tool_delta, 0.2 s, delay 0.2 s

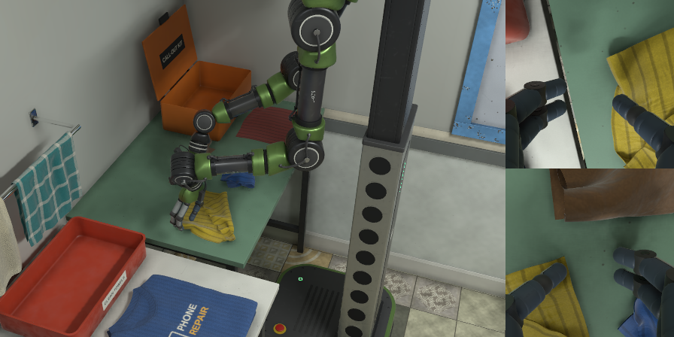R -174 1379 1740, 0 98 18, 38 -17 91, 45, tips 0 -31 145, 12 31 146, -12 31 146. L -195 1332 1487, -23 97 -8, 58 20 79, 44, tips 0 31 145, 12 -30 147, -12 -30 147. Base. Camera 1401, 1 60 80, 100 -1 0

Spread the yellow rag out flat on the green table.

R499500502499500500504t500496501i500500500m500501500 L511497505501500504500t500500500m500500500 B500500500
